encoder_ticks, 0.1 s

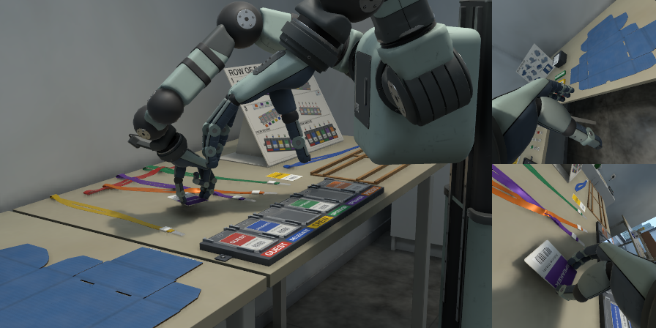R joints 112 -12 22 71 68 -65 110, 455 -162 39, -1 -1 -100, -80 -60 2, 40, tips 12 13 104, 20 64 105, 5 66 105, -8 36 47. L joints 155 2 -86 121 -71 -21 -35, 328 458 270, 0 0 -100, -100 0 0, 81, tips 13 10 103, 18 -89 104, 3 -90 105, -11 -90 102. Torso joints 664. Base. Camera 341 1131 427, 0 -97 -24, -100 0 -2
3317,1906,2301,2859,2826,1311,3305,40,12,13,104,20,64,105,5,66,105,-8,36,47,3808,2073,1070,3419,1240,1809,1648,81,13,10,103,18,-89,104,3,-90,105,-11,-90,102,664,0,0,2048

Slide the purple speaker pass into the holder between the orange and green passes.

3346,1901,2313,2926,2809,1375,3267,25,13,26,102,19,59,104,5,61,104,-8,36,47,3808,2073,1070,3419,1240,1809,1648,81,13,10,103,18,-89,104,3,-90,105,-11,-90,102,664,0,0,2048
